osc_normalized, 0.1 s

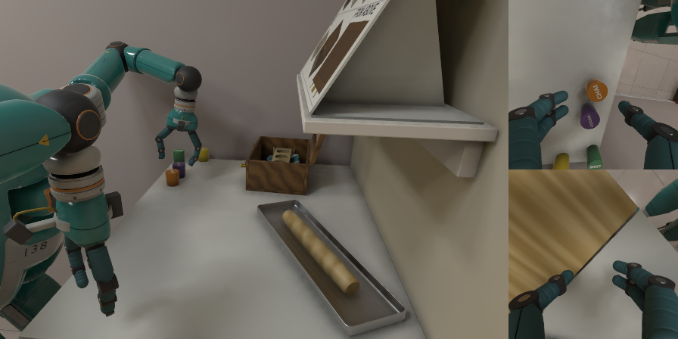R 378 -196 934, 1 0 -100, -76 65 0, 56, tips 0 -37 145, 12 36 147, -12 35 146. L 261 403 908, -19 -5 -98, -96 -22 20, 72, tips 0 45 145, 12 -44 147, -12 -44 147. Base. Camera 648 -545 1269, -15 92 -37, 99 16 2

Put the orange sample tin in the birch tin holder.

[0.000, 0.000, 0.000, 0.000, 0.000, 0.000, 0.11, 0.000, 0.000, 0.000, 0.000, 0.000, 0.000, 0.000, 0.000, 0.000, -0.016, -0.009, -0.004, 0.000, 0.000, 0.000, -0.15, 0.000, 0.000, 0.000, 0.000, 0.000, 0.000, 0.000, 0.000, 0.000, 0.000, 0.000, 0.000]
